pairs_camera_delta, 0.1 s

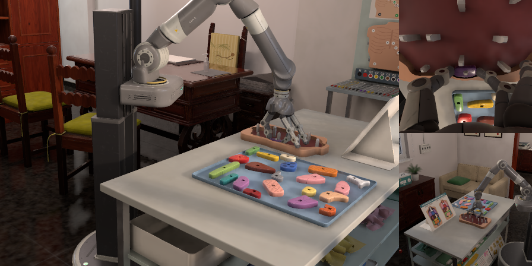R 320 19 1871, -4 95 31, 72 24 -65, 48, tips 0 -37 176, 30 118 162, 0 34 178, -30 118 163. Base. Camera 1450, 4 -95 -31

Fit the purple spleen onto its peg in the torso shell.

position x=+0 y=+2 z=+0 rotation rx=+0.0 ry=+0.1 rz=+0.0 grip=-14 thumb thumb_x=+0 thumb_y=+14 thumb_z=-3 index index_x=+0 index_y=+0 index_z=+0 middle middle_x=+0 middle_y=-21 middle_z=-6 ring ring_x=+0 ring_y=+0 ring_z=+0 | base forward=+0 left=+0 turn_left=+0.0
